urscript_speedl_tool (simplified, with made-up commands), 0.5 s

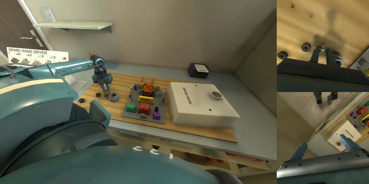R 347 51 92, 0 100 0, -74 0 67, 110. L -226 431 486, 0 100 0, 100 0 -3, 22. Base. Head 42 43. Camera 485, 0 68 73, 100 0 0

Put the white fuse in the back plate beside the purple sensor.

right: speedl(in_tool([0.000, 0.000, 0.000, 0.00, 0.00, 0.00]), a=5)
right: rq_move(0)
left: speedl(in_tool([0.000, 0.000, -0.023, 0.00, 0.00, 0.00]), a=5)
left: rq_move(239)
set_base([0.000, 0.000, 0.000])
set_head([0.00, 0.00])
